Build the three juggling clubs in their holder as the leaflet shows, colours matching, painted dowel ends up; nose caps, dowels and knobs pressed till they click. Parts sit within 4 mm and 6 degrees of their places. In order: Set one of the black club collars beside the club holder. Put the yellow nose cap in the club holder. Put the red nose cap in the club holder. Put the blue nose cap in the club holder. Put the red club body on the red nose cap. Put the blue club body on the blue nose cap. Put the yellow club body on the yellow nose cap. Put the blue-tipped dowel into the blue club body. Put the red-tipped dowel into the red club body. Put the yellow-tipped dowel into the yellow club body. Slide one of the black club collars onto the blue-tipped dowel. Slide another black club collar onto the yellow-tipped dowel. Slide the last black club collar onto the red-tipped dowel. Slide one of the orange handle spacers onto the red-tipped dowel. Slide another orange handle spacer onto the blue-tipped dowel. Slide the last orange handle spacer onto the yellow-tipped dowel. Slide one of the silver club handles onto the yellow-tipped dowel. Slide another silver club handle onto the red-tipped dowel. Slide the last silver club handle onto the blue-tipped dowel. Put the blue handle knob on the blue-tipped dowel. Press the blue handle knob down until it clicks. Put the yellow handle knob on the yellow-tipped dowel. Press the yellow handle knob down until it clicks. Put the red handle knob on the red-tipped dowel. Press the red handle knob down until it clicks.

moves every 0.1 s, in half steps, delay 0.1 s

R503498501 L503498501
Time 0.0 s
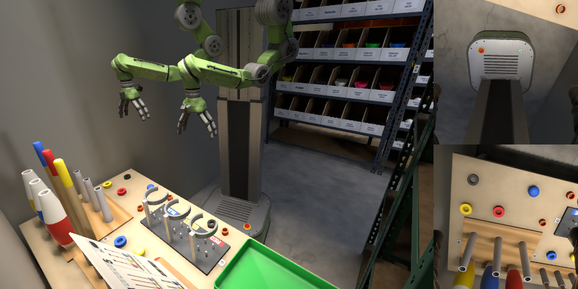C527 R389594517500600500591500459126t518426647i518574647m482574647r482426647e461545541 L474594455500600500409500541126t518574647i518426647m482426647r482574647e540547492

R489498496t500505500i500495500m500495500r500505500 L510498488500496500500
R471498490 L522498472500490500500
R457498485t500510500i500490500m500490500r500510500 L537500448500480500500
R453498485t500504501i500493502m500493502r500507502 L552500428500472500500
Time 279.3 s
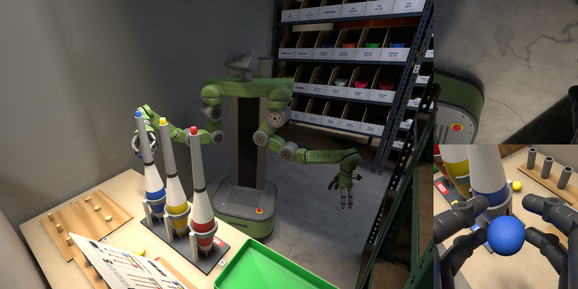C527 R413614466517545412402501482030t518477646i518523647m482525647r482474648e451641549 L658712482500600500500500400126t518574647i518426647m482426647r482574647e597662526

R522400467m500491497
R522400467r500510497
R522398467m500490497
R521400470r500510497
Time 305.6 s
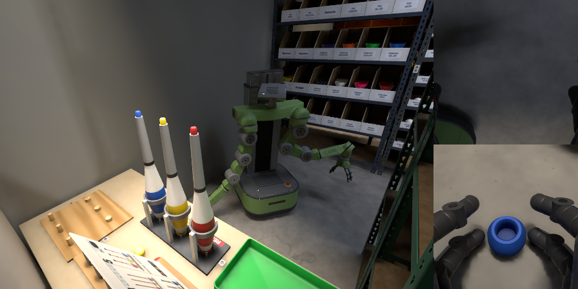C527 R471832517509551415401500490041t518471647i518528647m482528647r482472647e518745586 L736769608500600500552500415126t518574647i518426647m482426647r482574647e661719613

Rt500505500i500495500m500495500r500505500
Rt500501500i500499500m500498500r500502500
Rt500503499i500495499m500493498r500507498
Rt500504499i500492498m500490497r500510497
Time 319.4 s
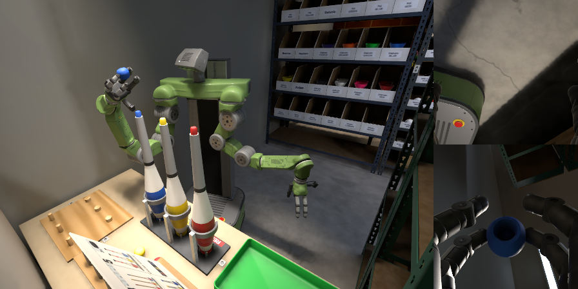C527 R420535442565449443549471582030t518477647i518523647m482525647r482476647e392640500 L593707465500600500500500400126t518574647i518426647m482426647r482574647e532657509

hold
Rm500464484
Rr500534484
hold
Rm500464483
R503504496497502504500r500535484
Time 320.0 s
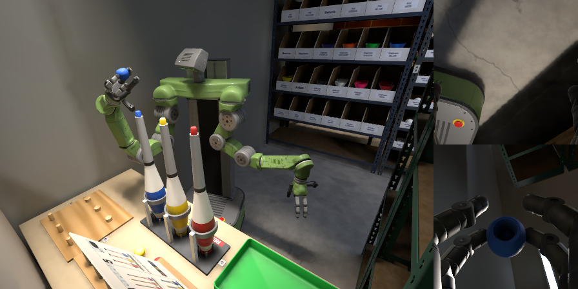C527 R420535442564449443549471582030t519477647i518523647m482525647r482476647e392640499 L593707465500600500500500400126t518574647i518426647m482426647r482574647e531657509

R513516485489508510500m500463483
R521530474483514515500
R526540467477518518500
R528552466477516518500
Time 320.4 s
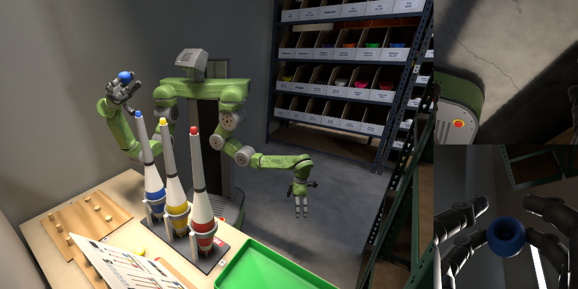C527 R423540438565449443557483580030t518477647i518523647m482525647r482476647e396645498 L593707465500600500500500400126t518574647i518426647m482426647r482574647e531657509

R526564467481514516500r500535483
R521562474486510512500
R514552487493506508500r500536483
R508536494
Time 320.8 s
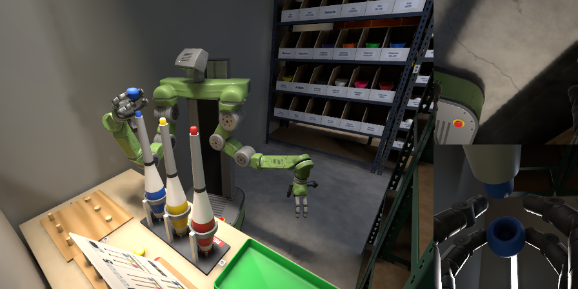C527 R428553431564448444565499576030t518477647i518523647m482525647r482476647e402654500 L593707465500600500500500400126t518574647i518426647m482426647r482574647e531657509

R503516501
hold
hold
hold
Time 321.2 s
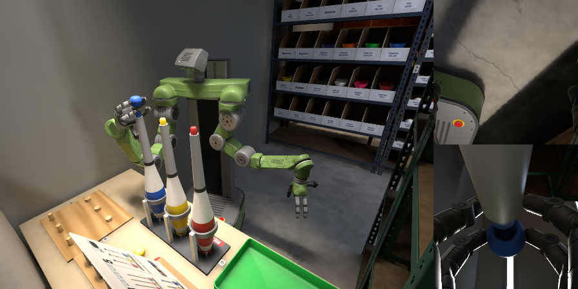C527 R429557430565449444566500575030t519477647i518523647m482525647r482476647e402656501 L593707465500600500500500400126t518574647i518426647m482426647r482574647e531657509

R498506501m500463482
R497514499r500537482
R497516499
R499514503
R499512503
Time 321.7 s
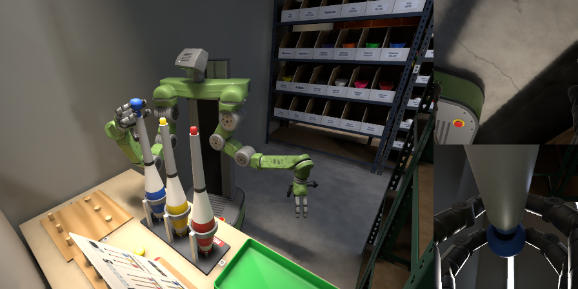C527 R429560430565449444566500575030t519477647i518523647m482525647r482476647e403658503 L593707465500600500500500400126t518574647i518426647m482426647r482574647e531657509

R499512503
R499514503
R499514503
R499514503
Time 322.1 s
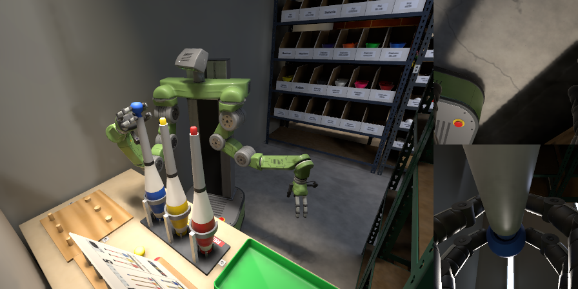C527 R429563430565449444566500575030t519477647i518523647m482525647r482476647e403660504 L593707465500600500500500400126t518574647i518426647m482426647r482574647e531657509

R499512503t500497500i500503500m500465484r500534484
R499508503t500492500i500508500m500470486r500529486
Rm500472486r500528486
Rm500473487r500527487
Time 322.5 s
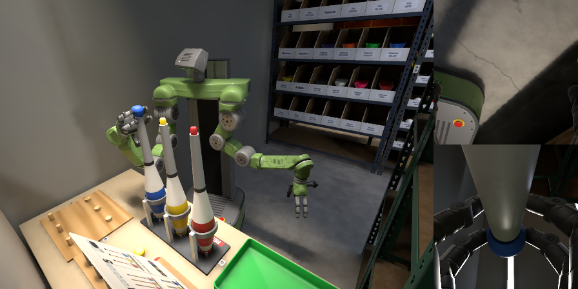C527 R429566430565449444566500575039t519472647i518527647m482525646r482476646e404661505 L593707465500600500500500400126t518574647i518426647m482426647r482574647e531657509

Rm500474488r500526488
Rm500475489r500525489
Rt500499500i500502500m500477490r500522490
Rm500479491r500521491
Rt500499500m500480492r500519492
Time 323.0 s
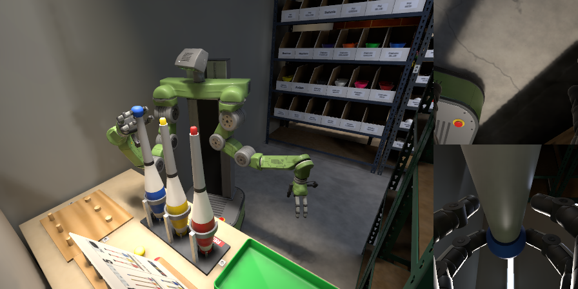C527 R429565430565449444566500575048t519468647i518532647m482525644r482475644e404661505 L593707465500600500500500400126t518574647i518426647m482426647r482574647e531657509

Rt500499500m500481493r500518494
R499500503m500482494r500517495
Rm500484495r500515495
Rm500485496r500514496
Rm500486496r500513497
Rm500488497r500512497
Rm500489497r500510498
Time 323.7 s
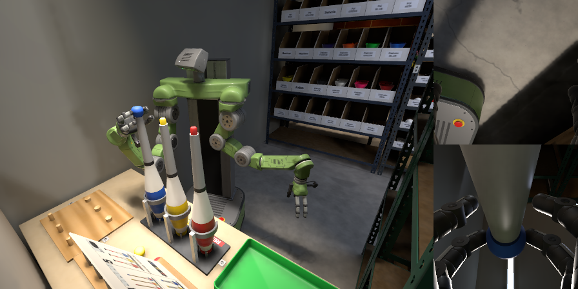C527 R429566430565449444566500575049t519468647i518532647m482525645r482474645e404661505 L593707465500600500500500400126t518574647i518426647m482426647r482574647e531657509

Rm500490498r500509498
Rt500499500i500502500m500493499r500507499
Rt500498500m500495499r500505499
Rm500496499r500503500
Rm500498500r500502500
Rm500499500r500501500
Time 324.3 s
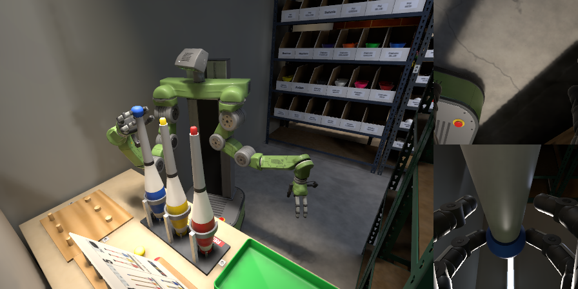C527 R429566430565449444566500575052t519466647i518534647m482526645r482474646e404661505 L593707465500600500500500400126t518574647i518426647m482426647r482574647e531657509

Rm500501500r500499500
Rm500502500r500498500
Rm500503500r500496500
Rm500505501r500495501
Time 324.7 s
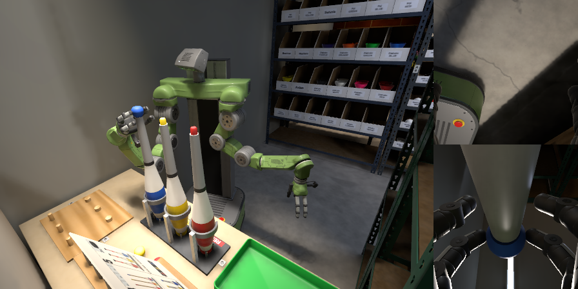C527 R429566430565449444566500575052t519466647i518534647m482528646r482472646e404661505 L593707465500600500500500400126t518574647i518426647m482426647r482574647e531657509

Rm500506501r500495501
Rr500496501
hold
hold
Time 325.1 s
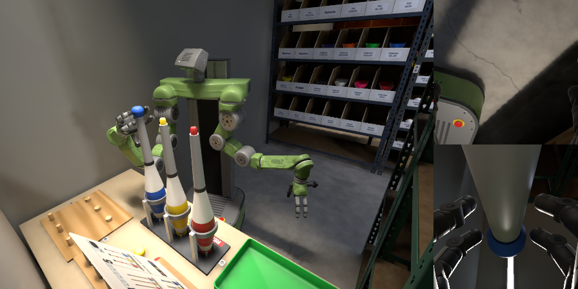C527 R429566430565449444566500575052t518466647i518534647m482533647r482467647e404661505 L593707465500600500500500400126t518574647i518426647m482426647r482574647e531657509

R480496519
R462494536
R459492540507496496500
R468488534517490494500
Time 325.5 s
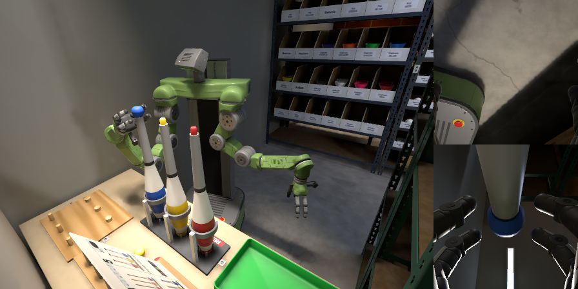C527 R423565435565449443565497576052t519466647i518534647m482534647r482466647e400661508 L593707465500600500500500400126t518574647i518426647m482426647r482574647e531657509

R480488523522488491500
R490488516526486489500
R495488512530484490500
R497486512530486490500t500501500i500499500m500499500r500502500
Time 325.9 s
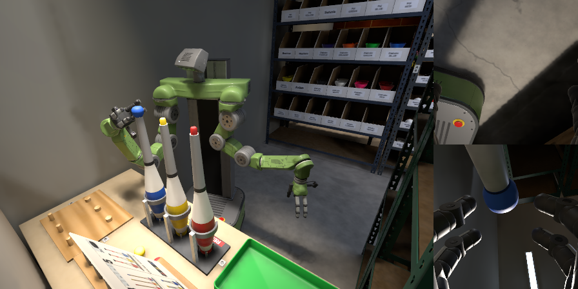C527 R420562439567456441556477580052t519466647i518534647m482534647r482466647e396657508 L593707465500600500500500400126t518574647i518426647m482426647r482574647e531657509

R497486512530488488500r500501500
R495486512531488487500t500502500i500498500m500498500r500502500
R496486511531488487500t500504499i500494499m500494499r500506499
R497488512530488488500t500502500i500498500m500498500r500502500
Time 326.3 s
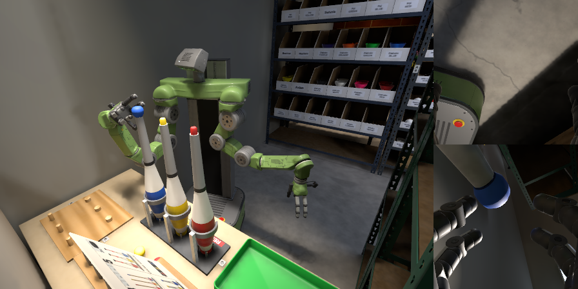C527 R419560441569464438545454576048t518468647i518532646m482532646r482469647e393652507 L593707465500600500500500400126t518574647i518426647m482426647r482574647e531657509

R496488511530488488500t500504499i500495499m500495499r500506499
R498486510531490487500t500508499i500490498m500490498r500511498
R500486509531490487500t500501500i500498500m500498500r500502500
R498486510531492487500t500504500i500494500m500494500r500506499
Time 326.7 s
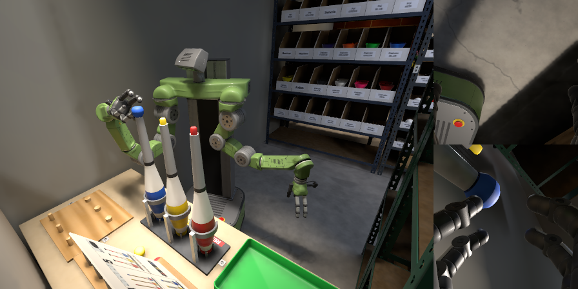C527 R419558443571472436533433566034t518474646i518524645m482524645r482477645e390646506 L593707465500600500500500400126t518574647i518426647m482426647r482574647e531657509

R497486508531492487500t500498501i500504501m500504501r500495501
R499486507531492487500i500502501m500502501r500498501
R501486506531494487500t500499501r500496501
R501486506531494487500r500500501
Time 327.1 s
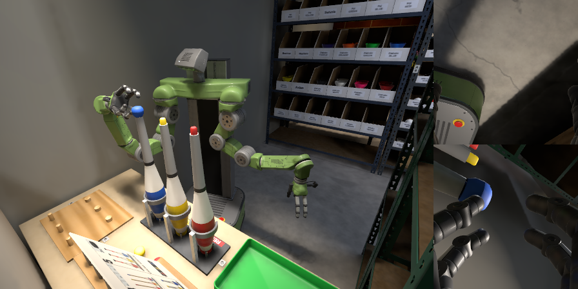C527 R419555444573480434522416550038t518473647i518527646m482527646r482474647e388640506 L593707465500600500500500400126t518574647i518426647m482426647r482574647e531657509

R500488504532494484500t500504499i500495499m500494499r500506499
R500486504532496484500t500503500i500498500m500498500r500502500
R500486504531498487500t500504499i500496499m500495499r500505499
R502486504531498487500t500507499i500491498m500491498r500509498
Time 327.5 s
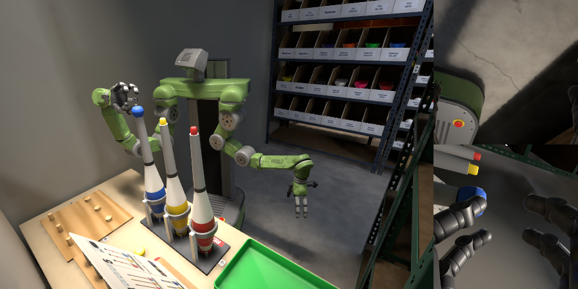C527 R419553444573489433511405528032t518476646i518524646m482524646r482477646e387633505 L593707465500600500500500400126t518574647i518426647m482426647r482574647e531657509

R502488504532498484500t500501500i500499500m500498500r500502500
R504488503532498484500t500500501i500500501m500501501r500498501
R503486501531498485500t500498501
R503486501531500485500t500501501i500500501m500501501r500499501
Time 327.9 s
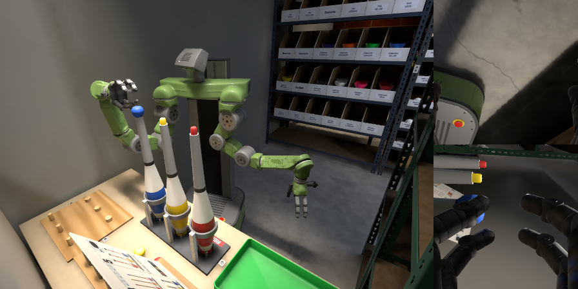C527 R419550444574497432499400504028t519478647i518522646m482521646r482479647e386626504 L593707465500600500500500400126t518574647i518426647m482426647r482574647e531657509

R503488501532500484500t500501500
R504488498532502484500t500502500i500498500m500498500r500502500
R504488498531502485500
R504490498531502485500t500502500i500497500m500497500r500502500
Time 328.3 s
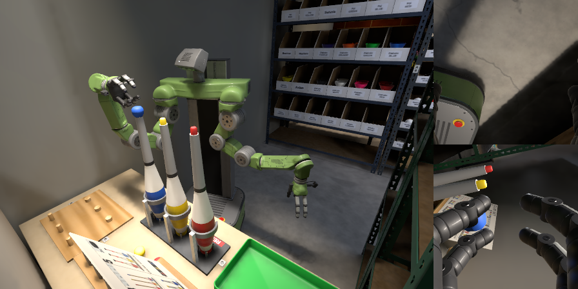C527 R420548443573505432487403480025t519480647i518521647m482520647r482480647e387619503 L593707465500600500500500400126t518574647i518426647m482426647r482574647e531657509

R505490497531504485500t500504499i500495499m500495499r500506499
R505490496532504484500t500502500i500498500m500498500r500503500
R506488495532504484500t500503499i500496499m500496499r500505499
R505490493531506485500t500507498i500491497m500491497r500509497
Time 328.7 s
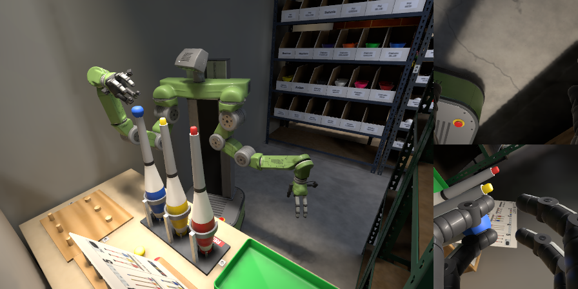C527 R421546442573513432475413457018t519483646i518517646m482517646r482484646e388612503 L593707465500600500500500400126t518574647i518426647m482426647r482574647e531657509

R505492493531506485500t500501500i500498500m500498500r500502500
R506492495531506485500t500504499i500494498m500494498r500507498
R506490495531508485500t500499501i500502501m500501501r500499501
R505492493531508485500t500504499i500495499m500494499r500506498
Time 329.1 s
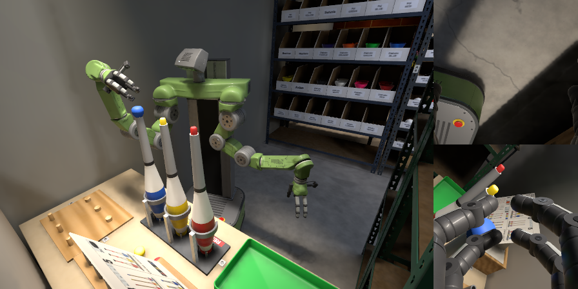C527 R423545440571521433464429440008t519487645i518511645m482511645r482490645e390605502 L593707465500600500500500400126t518574647i518426647m482426647r482574647e531657509

R506494490531510485500t500499501i500501501m500501501r500499501
R508494489531510485500t500505498i500494498m500494498r500507498
R507492492529510486500t500499501i500502501m500501501r500498501
R506494490529510486500t500504498i500495498m500494498r500505498
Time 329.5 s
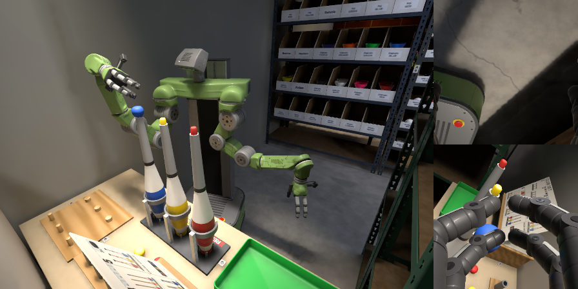C527 R424544437569529434451452427004t519489645i518509645m482509645r482492645e393598501 L593707465500600500500500400126t518574647i518426647m482426647r482574647e531657509

R508496489531512485500t500499501i500503502m500503502r500496502
R508496489531512485500t500502500i500498500m500497500r500503500
R508496489529512486500t500508497i500488495m500488494r500513494
R508496489529514486500t500499501i500502501m500501501r500499501
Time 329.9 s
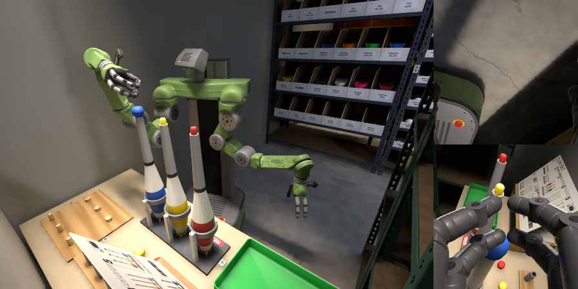C527 R426544434567536436442473424000t519492645i518507644m482507645r482494645e397592501 L593707465500600500500500400126t518574647i518426647m482426647r482574647e531657509

R510496488528514484500t500505498i500493497m500491496r500509496
R510498488526514485500t500498502i500504503m500503502r500496502
R508504489523512489500t500502499i500497499m500495498r500504498
R505510493520510490500t500498501i500504502m500503501r500496501
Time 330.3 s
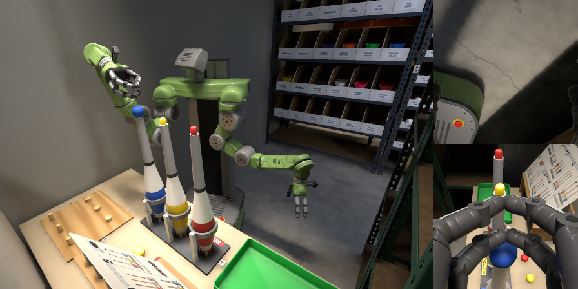C527 R428544431565542437432495426000t519492646i518507645m482507646r482493645e400587501 L593707465500600500500500400126t518574647i518426647m482426647r482574647e531657509

R503522496511508495500t500498501r500497501
R500530500m500503501
R499520503t500499501
hold
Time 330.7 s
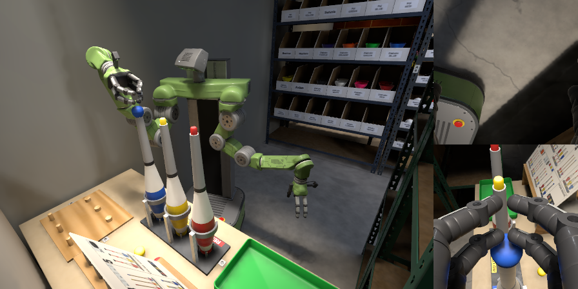C527 R428549430564544437430500429004t519490647i518510646m482509646r482490646e401591501 L593707465500600500500500400126t518574647i518426647m482426647r482574647e531657509

hold
hold
R499502503
R499508503
R499512503
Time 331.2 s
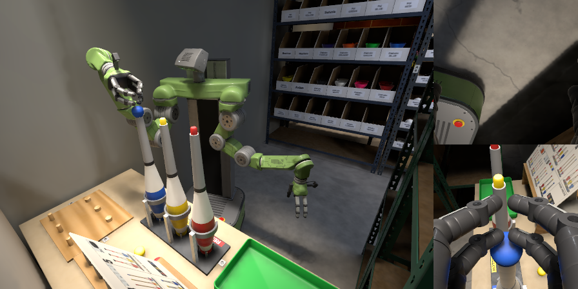C527 R428550430564544437430500429004t519490647i518510646m482510646r482490646e401591502 L593707465500600500500500400126t518574647i518426647m482426647r482574647e531657509

R499512503
R499512503
R498516501
R496518497
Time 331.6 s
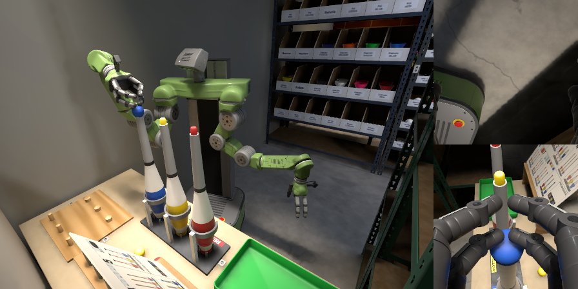C527 R429551431564543436430499429004t519490647i518510646m482510646r482491646e401593502 L593707465500600500500500400126t518574647i518426647m482426647r482574647e531657509

Rm500500501
R495518494r500499501
hold
R495520494m500499501
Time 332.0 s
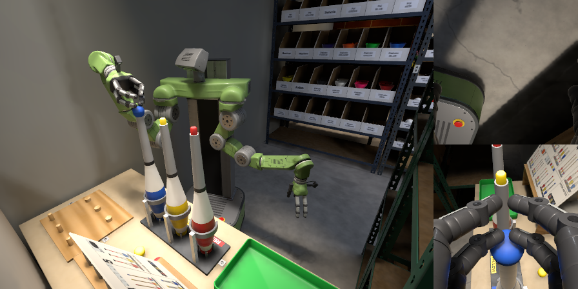C527 R429551431564542436430499429004t519490647i518510646m482511646r482491646e401594502 L593707465500600500500500400126t518574647i518426647m482426647r482574647e531657509

R494520492504500500500r500498501
hold
hold
hold
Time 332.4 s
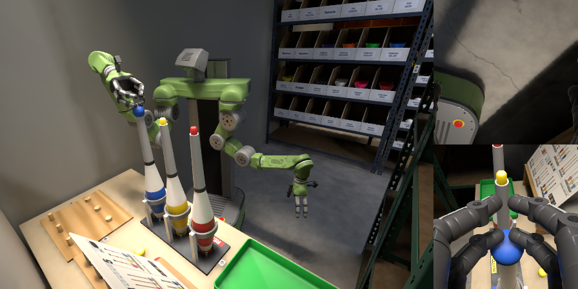C527 R429551431565542436430499428004t519490647i518510646m482510646r482490646e401594502 L593707465500600500500500400126t518574647i518426647m482426647r482574647e531657509

R483492502t500494500i500506500m500506501r500492501
R470466512t500489500i500511501m500513501r500484501
R452460521t500484500i500516500m500519500r500481500
R436480520499502498500t500483500i500518500m500518499r500483499
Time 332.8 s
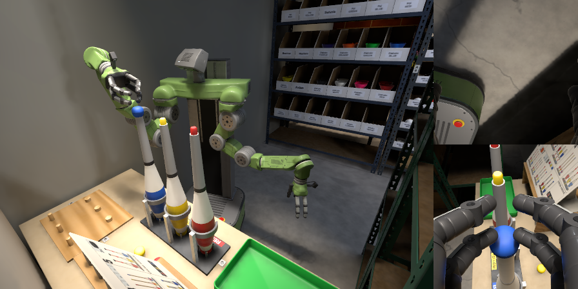C527 R423547433564544437430500428024t519479647i518519647m482521647r482478647e398587504 L593707465500600500500500400126t518574647i518426647m482426647r482574647e531657509

R433518495t500484500i500518500m500517499r500485499
R440554465497502499500m500510500
R453576450m500506500
R463582451r500498500
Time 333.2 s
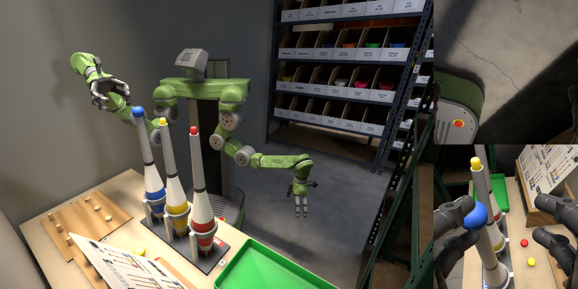C527 R410556427564542436429500429056t519464647i518536647m482536647r482464646e392594503 L593707465500600500500500400126t518574647i518426647m482426647r482574647e532657509

R471584454
R481584456
R488590457502498499500e497564481 Le500498500
R495590458
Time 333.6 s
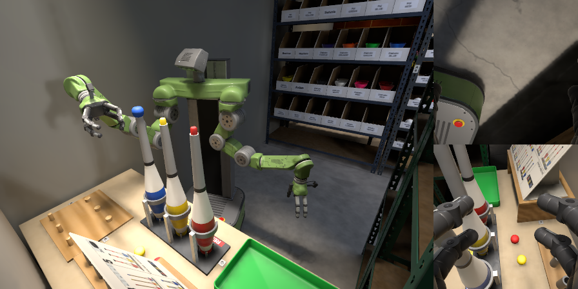C527 R405575417565542436430500429057t519464647i518537647m482537647r482463646e391606500 L593707465500600500500500400126t518574647i518426647m482426647r482574647e531657509

R497592457
R500592460501500502500
R503590461
R504592462501500502500
